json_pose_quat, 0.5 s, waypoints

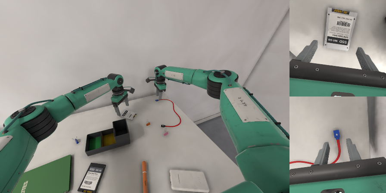R 772 -338 41, 0 0 -100, 100 -1 0, 41. L 701 -50 46, -8 -9 -99, -76 65 0, 94. Base. Head -17 35. Camera 140 -28 531, 78 -24 -58, -29 -96 0
{"right": {"position": [0.772, -0.338, 0.041], "rotation": [0.002, -0.710, -0.705, 0.001], "gripper": 0.041}, "left": {"position": [0.701, -0.050, 0.046], "rotation": [0.054, 0.420, -0.906, 0.024], "gripper": 0.094}, "base": [0.000, 0.000, 0.000], "head": [-0.299, 0.611]}

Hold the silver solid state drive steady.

{"right": {"position": [0.771, -0.339, 0.028], "rotation": [0.002, -0.713, -0.701, 0.003], "gripper": 0.036}, "left": {"position": [0.702, -0.051, 0.030], "rotation": [0.054, 0.424, -0.904, 0.030], "gripper": 0.091}}
